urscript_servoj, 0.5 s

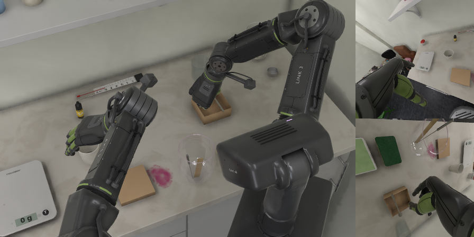R joints 1 132 -35 118 118 -32 -77, 319 -520 1031, 12 -62 -77, 30 76 -57, 9, tips 15 30 124, 16 64 126, 7 44 74, -10 40 66, -21 39 59. L joints 132 9 -91 93 95 -90 84, 423 -60 1275, 0 0 -100, -100 0 0, 96, tips 15 12 123, 21 -106 124, 4 -106 125, -13 -107 122, -28 -104 102. Torso joints 473. Camera 16 501 2148, 25 -61 -75, -93 -37 -1
servoj([0.0239, 2.3041, -0.6117, 2.0540, 2.0659, -0.5537, -1.3387]) # right
rq_move(230) # right
set_thumb([0.015, 0.030, 0.124]) # right
set_index([0.016, 0.064, 0.126]) # right
set_middle([0.007, 0.044, 0.074]) # right
set_ring([-0.010, 0.040, 0.066]) # right
set_little([-0.021, 0.039, 0.059]) # right
servoj([2.2966, 0.1498, -1.5848, 1.6198, 1.6496, -1.5660, 1.4699]) # left
rq_move(0) # left
set_thumb([0.015, 0.012, 0.123]) # left
set_index([0.021, -0.106, 0.124]) # left
set_middle([0.004, -0.106, 0.125]) # left
set_ring([-0.013, -0.107, 0.122]) # left
set_little([-0.028, -0.104, 0.102]) # left
set_torso([0.473])

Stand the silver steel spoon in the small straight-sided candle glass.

servoj([-0.2855, 2.3115, -0.4574, 1.9508, 1.8328, -0.5838, -0.8349]) # right
rq_move(231) # right
set_index([0.015, 0.065, 0.126]) # right
set_ring([-0.010, 0.040, 0.065]) # right
set_little([-0.021, 0.039, 0.060]) # right
servoj([2.2967, 0.1495, -1.5845, 1.6212, 1.6500, -1.5658, 1.4716]) # left
